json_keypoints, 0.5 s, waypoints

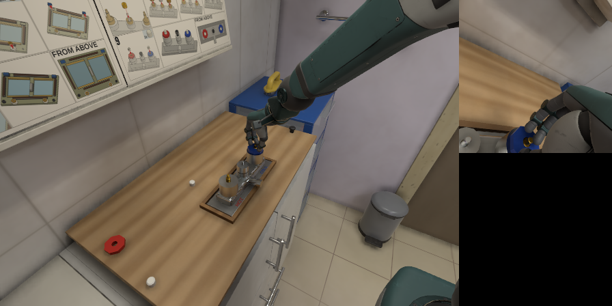R 503 -288 154, 4 -2 -100, 82 -57 4, 17, tips 14 30 124, 24 66 125, 6 58 122. Base. Camera 268 228 553, 43 -67 -61, -85 -52 -2
{"arm": {"points": [498.8, -286.1, 273.8, 488.1, -277.6, 153.1, 518.1, -298.7, 154.6], "thumb": [14.1, 29.9, 123.7], "index": [23.5, 65.6, 124.8], "middle": [6.3, 57.8, 122.2]}, "base": [0.0, 0.0, 0.000]}

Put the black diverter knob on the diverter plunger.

{"arm": {"points": [502.2, -287.4, 292.4, 486.9, -276.6, 171.9, 522.7, -301.4, 173.0], "thumb": [15.1, 27.8, 124.6], "index": [24.1, 66.4, 125.5], "middle": [6.3, 66.1, 125.6]}}
